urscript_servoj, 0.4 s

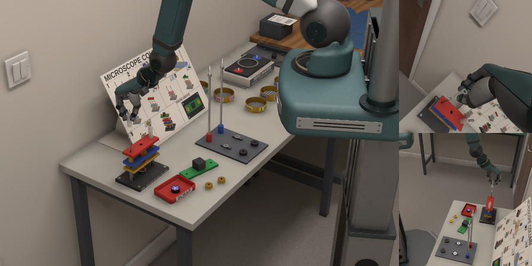R joints 23 60 104 -22 0, 583 -206 244, 1 -1 -100, 92 -39 2, 4, tips 15 35 124, 24 55 126, 6 54 125. Torso joints 922. Base. Camera 172 1423 1220, 10 -84 -53, -99 -12 0
servoj([0.4017, 1.0503, 1.8166, -0.3868, -0.0047])
rq_move(243)
set_thumb([0.015, 0.035, 0.124])
set_index([0.024, 0.055, 0.126])
set_middle([0.006, 0.054, 0.125])
set_torso([0.922])
set_base([0.000, 0.000, 0.0000])

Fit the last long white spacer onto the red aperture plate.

servoj([0.3970, 1.0845, 1.7975, -0.4056, -0.0014])
rq_move(255)
set_thumb([0.016, 0.045, 0.121])
set_index([0.023, 0.050, 0.124])
set_middle([0.006, 0.049, 0.122])
set_base([0.000, 0.000, -0.0003])
